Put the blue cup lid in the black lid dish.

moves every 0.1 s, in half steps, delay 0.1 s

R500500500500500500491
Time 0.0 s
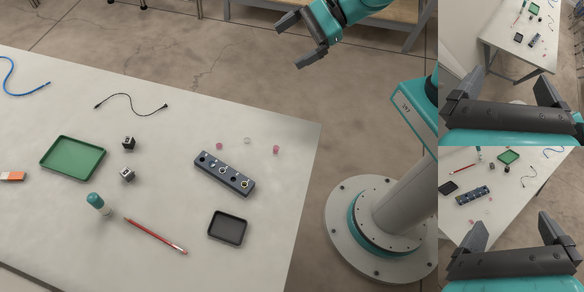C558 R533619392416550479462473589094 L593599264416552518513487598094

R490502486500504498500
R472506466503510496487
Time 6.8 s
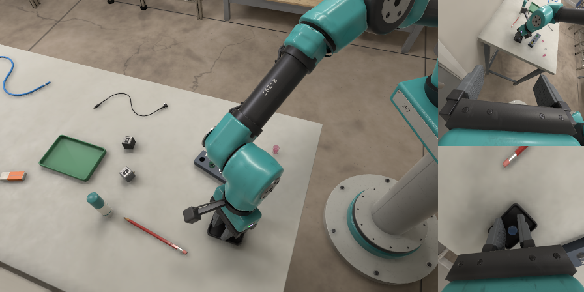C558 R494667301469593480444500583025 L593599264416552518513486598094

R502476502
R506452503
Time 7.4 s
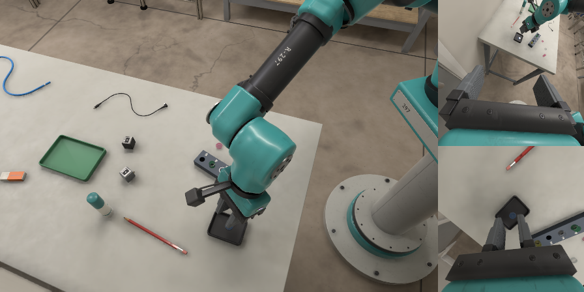C558 R498649304469593480444500583025 L593599264416552519513486598094

R525460519
hold
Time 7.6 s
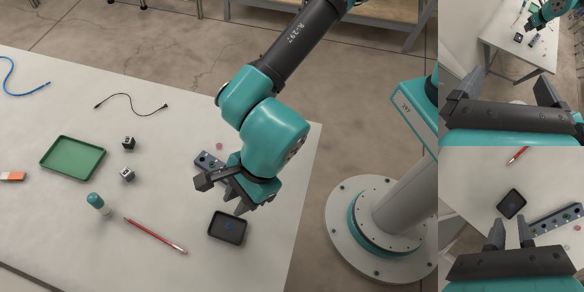C558 R502642306469593480444500583025 L593599264416552519513486598094

R500500500
hold
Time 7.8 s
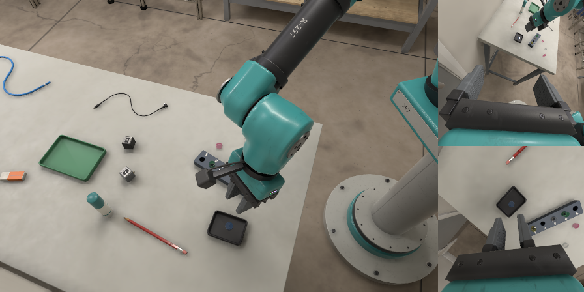C558 R503642307469593480444500583025 L593599264416552518513486598094

hold
hold
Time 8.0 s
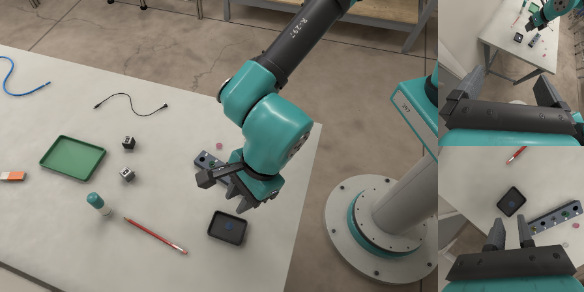C558 R503642307469593480444500583025 L594599264416552518513486598094

hold
hold
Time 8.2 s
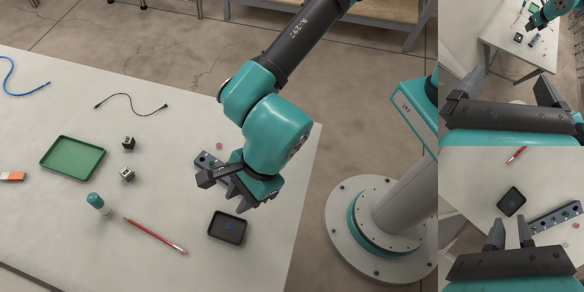C558 R503642307469593480444500583025 L593599264416552518513486598094

hold
hold
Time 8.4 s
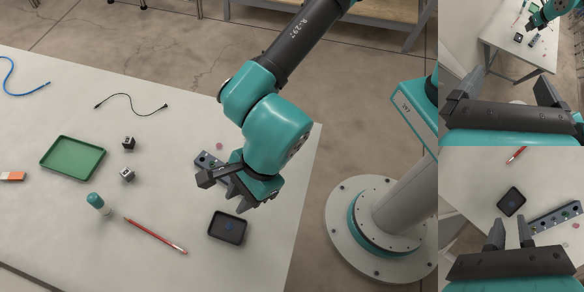C558 R503642307469593480444500583025 L593599264416552518513486598094

done
